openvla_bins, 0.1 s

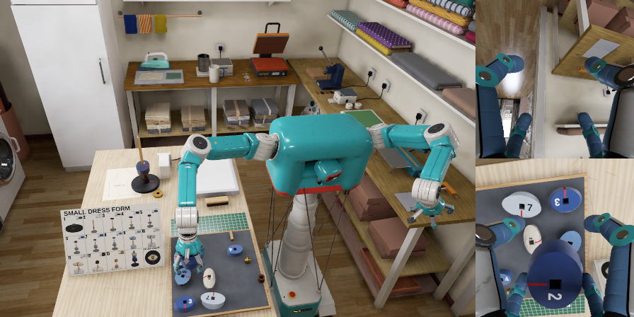R -169 371 1235, -3 85 52, -74 -36 56, 87, tips 0 -48 123, 48 0 123, 0 53 123, -52 0 123. L 703 194 1263, 51 44 74, -85 13 52, 84, tips 0 48 123, 49 0 123, 0 -49 123, -49 0 123. Base. Camera 1257, 4 -80 -60

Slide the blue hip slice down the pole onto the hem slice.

113 114 129 128 127 128 146 128 128 128 128 128 128 128 128 128 129 128 128 128 128 128 128 128 128 171 128 128 128 128 128 128 128 128 128 128 128 128 128 128 128
